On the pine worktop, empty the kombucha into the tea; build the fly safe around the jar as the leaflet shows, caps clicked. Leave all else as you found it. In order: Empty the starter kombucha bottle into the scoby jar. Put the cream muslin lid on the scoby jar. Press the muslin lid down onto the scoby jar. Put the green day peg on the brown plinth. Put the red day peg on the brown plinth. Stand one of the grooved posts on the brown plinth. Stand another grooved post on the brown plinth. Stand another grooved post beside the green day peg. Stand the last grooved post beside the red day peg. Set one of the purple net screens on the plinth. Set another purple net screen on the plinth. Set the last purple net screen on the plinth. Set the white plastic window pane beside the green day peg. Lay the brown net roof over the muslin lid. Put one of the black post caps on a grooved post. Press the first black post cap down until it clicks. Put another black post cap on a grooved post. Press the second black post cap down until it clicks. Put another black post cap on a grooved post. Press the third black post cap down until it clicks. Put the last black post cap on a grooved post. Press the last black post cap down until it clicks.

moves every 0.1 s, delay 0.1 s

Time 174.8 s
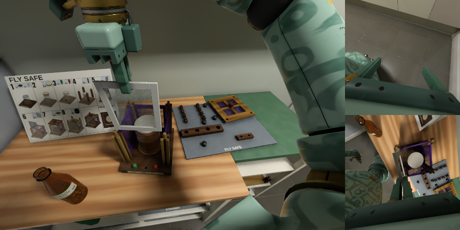C544 R474543315499600500506500600005e544505325 L443724156532571437407512467110e425613180 E473544

hold
R501505500
R501510500
R501515500
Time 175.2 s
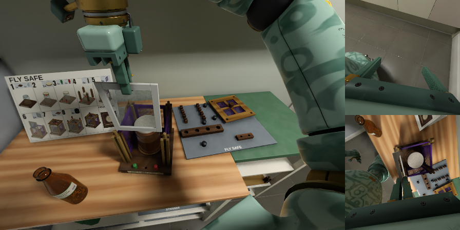C544 R474545315499600501506499600005e544506326 L443724156532571438407512467110e425613180 E473544

R500516500
R500512499
R501508499
R501506500
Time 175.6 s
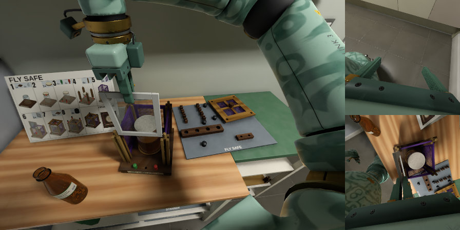C544 R474550315499600500506500600005e545509327 L443724156532571438407512467110e425613180 E473544

R500505500
R500503500
hold
hold
